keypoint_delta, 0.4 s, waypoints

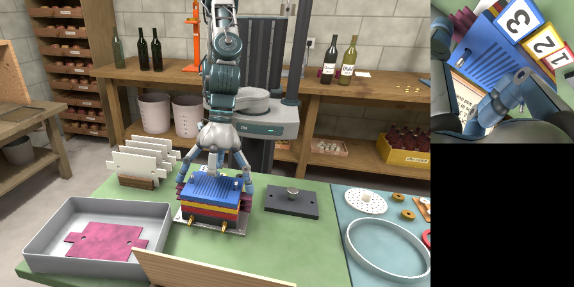R 1 412 546, -9 94 -34, 97 0 -24, 160, tips 0 -94 157, -23 0 97, 0 92 158, 14 0 130. Base. Camera 510, 0 48 88, 100 -1 0

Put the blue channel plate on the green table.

R500500500508500498492500502t500513500i499500501m500495500r502500498 B500500500
